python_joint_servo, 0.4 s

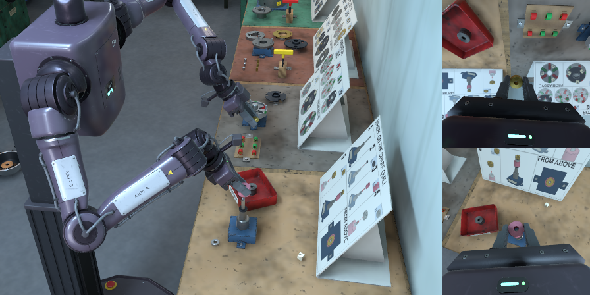R joints 13 26 -30 118 -56 -66 -104, 485 -57 174, 57 23 -79, 38 -93 0, 33. L joints 98 71 -123 126 -42 -43 126, 484 277 183, 61 8 -79, 1 99 11, 27. Torso joints 881. Base. Camera 587 -1157 1082, -12 81 -57, 99 13 -1
right.servo_j([0.228, 0.459, -0.525, 2.056, -0.970, -1.152, -1.817])
right.gripper.move(0.033)
left.servo_j([1.712, 1.237, -2.146, 2.195, -0.729, -0.751, 2.203])
left.gripper.move(0.027)
torso.move(0.881)
base.move(0.000, 0.000, 0.000)

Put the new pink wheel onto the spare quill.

right.servo_j([0.226, 0.476, -0.536, 2.057, -0.944, -1.141, -1.825])
right.gripper.move(0.000)
left.servo_j([1.712, 1.237, -2.146, 2.196, -0.731, -0.752, 2.204])
left.gripper.move(0.000)
